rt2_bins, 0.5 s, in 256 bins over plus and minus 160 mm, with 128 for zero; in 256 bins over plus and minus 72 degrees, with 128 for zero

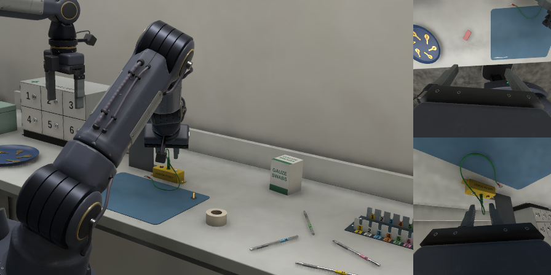R 601 110 81, 51 49 -71, -69 72 0, 32. L 395 272 228, 0 0 -100, 0 -100 0, 110. Camera -466 -1014 574, 71 65 -28, 69 -73 3

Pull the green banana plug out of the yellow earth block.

0 140 139 106 128 128 128 182 128 128 128 128 128 128 0
